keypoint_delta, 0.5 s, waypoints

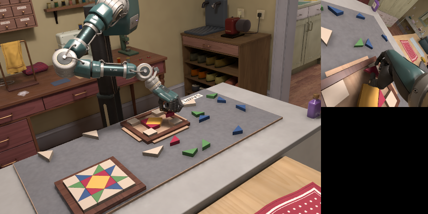R -6 602 1213, 0 100 0, 94 0 -34, 15, tips 17 25 107, 17 67 108, 6 44 69, -10 41 62, -22 39 56. Base. Camera 664, -4 42 90, 100 9 0

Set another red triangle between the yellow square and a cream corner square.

R470513479504501495498501506t500502499i501497499m500500500r500500500l500500501 B500500500
